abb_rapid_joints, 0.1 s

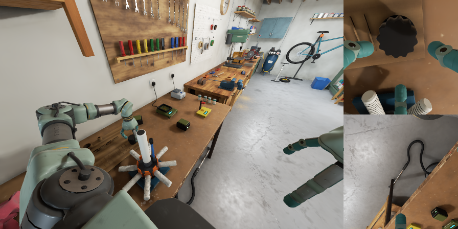R joints 109 31 -72 117 -111 134 133, 365 -115 414, 0 0 -100, 0 100 0, 142, tips 0 -82 147, 71 41 147, -71 41 147. L joints 51 85 -69 88 -118 85 -2, 362 599 91, 0 0 -100, 94 34 0, 76, tips 0 46 147, 40 -23 147, -40 -23 146. Torso joints 491. Base. Head 38 36. Camera 94 56 672, 64 49 -59, 61 -79 0
T_ROB_R: MoveAbsJ [109.2,31.3,-72.3,117.2,-111.4,134.0,132.9], vmax, fine, tool0;
T_ROB_R: g_MoveTo 142.1;
T_ROB_R: Set_thumb [0.0,-81.8,146.7];
T_ROB_R: Set_index [70.7,40.8,146.7];
T_ROB_R: Set_middle [-70.7,40.8,146.7];
T_ROB_L: MoveAbsJ [51.0,85.0,-69.0,87.7,-117.6,85.3,-2.5], vmax, fine, tool0;
T_ROB_L: g_MoveTo 75.8;
T_ROB_L: Set_thumb [0.0,45.9,146.7];
T_ROB_L: Set_index [39.9,-22.8,146.5];
T_ROB_L: Set_middle [-39.6,-23.1,146.4];
Set_torso [490.8];
Set_base [0.0,0.0,0.0];
Set_head [37.9,36.1];

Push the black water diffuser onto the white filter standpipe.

T_ROB_R: MoveAbsJ [109.2,31.3,-72.3,117.1,-111.4,134.0,132.9], vmax, fine, tool0;
T_ROB_L: MoveAbsJ [51.0,84.8,-68.9,86.1,-117.2,85.2,-3.9], vmax, fine, tool0;
T_ROB_L: g_MoveTo 75.9;
T_ROB_L: Set_thumb [0.0,45.3,146.9];
T_ROB_L: Set_index [39.3,-23.1,146.7];
T_ROB_L: Set_middle [-39.6,-23.4,146.4];
Set_base [-0.1,0.0,0.0];
